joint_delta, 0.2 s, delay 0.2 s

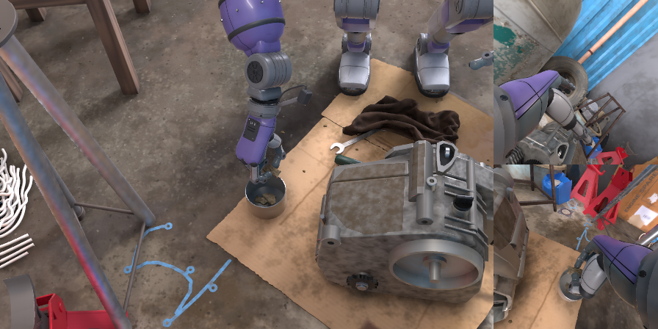R joints 34 32 -28 82 -12 -34 89, 429 -266 137, 4 26 -97, 82 -56 -12, 5, tips 17 31 106, 19 57 108, 7 44 66, -10 42 59. L joints 4 16 -14 113 35 26 52, 424 124 421, 73 -68 -9, -68 -72 -11, 96, tips 15 12 123, 21 -106 124, 4 -106 125, -13 -107 122. Torso joints 30. Camera 1080 -143 1110, -56 -15 -81, -12 99 -10

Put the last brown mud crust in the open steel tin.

R549415533264387661507495t500504498i501493496m500500498r500501498
